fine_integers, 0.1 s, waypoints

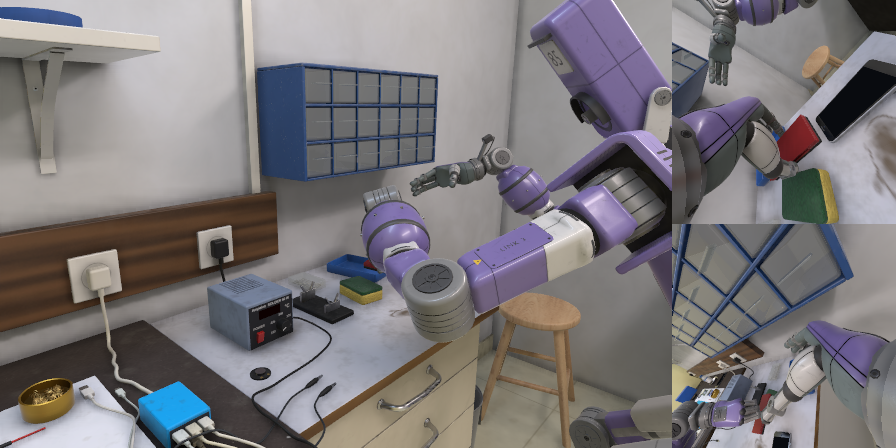R 592 -75 985, -10 95 -29, 99 7 -11, 96, tips 15 -12 123, 21 106 124, 4 106 125, -13 107 122. L 555 160 827, 40 -7 -91, -11 99 -13, 28, tips 15 -17 124, 16 -74 126, 6 -45 63, -10 -43 56. Camera -75 975 1180, 68 -69 -24, -71 -70 -1
59217,-7466,98517,-14020,-13852,-9191,9600,1493,-1201,12307,2112,10563,12425,394,10631,12533,-1255,10666,12163,55506,16042,82744,-1910,27260,-1427,2751,1472,-1661,12444,1579,-7365,12554,619,-4459,6316,-995,-4255,5575

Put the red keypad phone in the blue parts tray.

59219,-7458,98544,-14008,-13850,-9195,9600,1492,-1200,12307,2112,10562,12425,393,10631,12533,-1256,10666,12164,60215,12674,82354,-1361,27313,-1013,1291,1596,-3744,12044,1741,-5297,12050,621,-4464,6312,-993,-4258,5567
